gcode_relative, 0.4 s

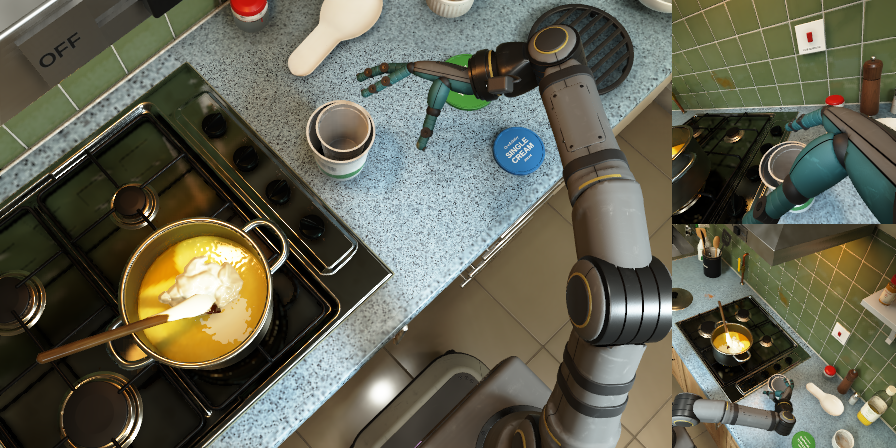R 515 -151 199, 0 84 -54, 100 -3 -6, 81, tips 10 -13 102, 18 93 103, 4 119 94. Camera 263 188 1018, 23 -21 -95, -68 -73 0

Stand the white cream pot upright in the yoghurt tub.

M2
